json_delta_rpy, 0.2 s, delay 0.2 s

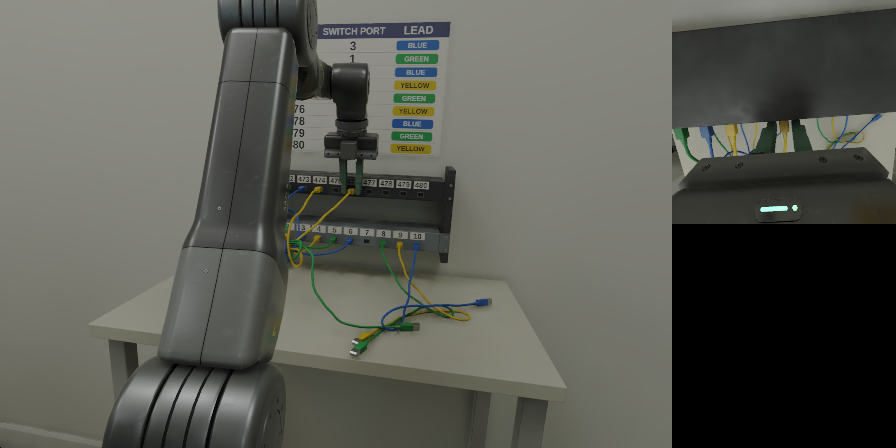R 658 193 1021, 19 7 -98, 34 -94 0, 20. Base. Camera -145 -244 1144, 84 50 -22, 51 -86 3

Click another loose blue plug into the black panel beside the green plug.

{"arm": {"position": {"x": -3.1, "y": -1.1, "z": 4.0}}}
